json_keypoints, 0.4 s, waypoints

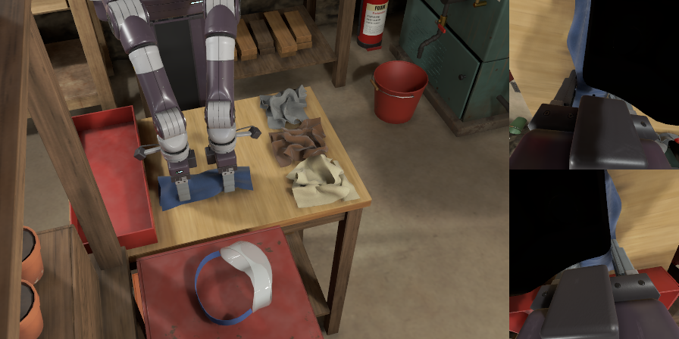R 590 -77 820, 2 0 -100, 100 -1 2, 58. L 592 41 821, 2 0 -100, -100 1 -2, 59. Base. Camera 1526 -87 1874, -66 15 -74, 24 97 -3
{"right": {"points": [587.9, -77.6, 940.3, 551.2, -76.7, 819.5, 629.5, -77.7, 821.1]}, "left": {"points": [590.1, 41.3, 940.6, 552.9, 41.7, 819.9, 631.6, 40.6, 821.3]}, "base": [0.0, 0.0, 0.000]}

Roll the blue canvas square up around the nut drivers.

{"right": {"points": [591.4, -77.7, 938.1, 553.5, -76.1, 817.8, 630.9, -77.7, 818.3]}, "left": {"points": [594.5, 42.5, 938.6, 557.5, 42.8, 817.9, 635.8, 41.4, 819.3]}}
